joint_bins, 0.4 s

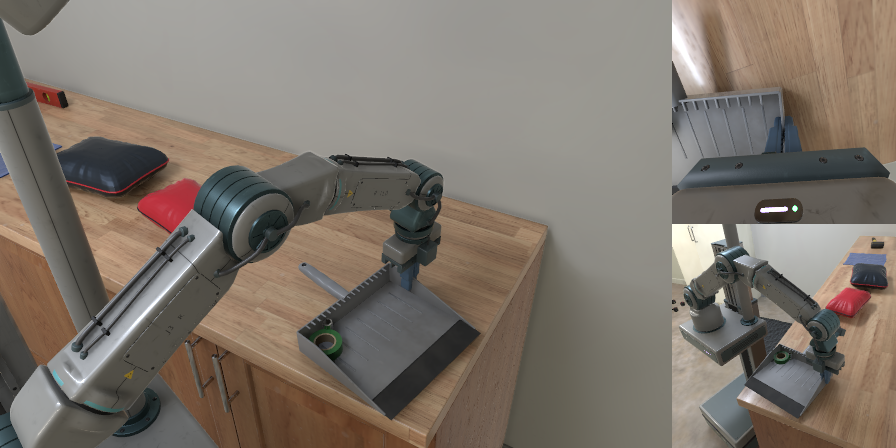R joints -89 53 4 62 1 63 88, 29 668 36, -7 3 -100, -5 100 4, 2. Torso joints 536. Camera 583 42 765, -63 52 -58, 66 75 -4

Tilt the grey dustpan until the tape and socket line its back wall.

128 134 128 120 129 135 128 0 128
